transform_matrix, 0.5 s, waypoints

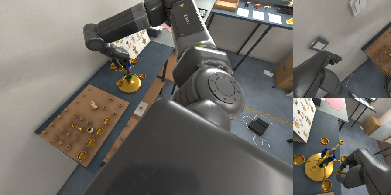R 434 -383 250, 12 6 -99, -32 -94 -10, 0, tips 17 36 124, 17 58 124, 6 45 63, -10 43 56, -22 42 51. L 445 242 541, -26 0 -97, -97 0 26, 96, tips 15 12 123, 21 -106 124, 4 -106 125, -13 -107 122, -28 -104 102. Base. Head -55 57. Camera 34 -57 698, 31 -45 -84, -82 -58 0
right matrix: 0.940 -0.317 0.124 0.434 -0.326 -0.944 0.058 -0.383 0.099 -0.095 -0.991 0.250; gripper: 0.000; thumb: 0.017 0.036 0.124; index: 0.017 0.058 0.124; middle: 0.006 0.045 0.063; ring: -0.010 0.043 0.056; little: -0.022 0.042 0.051
left matrix: 0.001 -0.965 -0.261 0.445 -1.000 0.000 -0.002 0.242 0.001 0.261 -0.965 0.541; gripper: 0.096; thumb: 0.015 0.012 0.123; index: 0.021 -0.106 0.124; middle: 0.004 -0.106 0.125; ring: -0.013 -0.107 0.122; little: -0.028 -0.104 0.102
base: 0.000 0.000 0.000
head: -0.958 0.994

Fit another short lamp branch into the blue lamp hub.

right matrix: 0.791 -0.609 0.063 0.443 -0.606 -0.793 -0.055 -0.440 0.084 0.005 -0.996 0.246; thumb: 0.020 0.053 0.118; index: 0.019 0.042 0.118; ring: -0.011 0.042 0.056; little: -0.022 0.042 0.050
left matrix: 0.000 -0.965 -0.261 0.445 -1.000 0.000 -0.003 0.242 0.003 0.261 -0.965 0.541
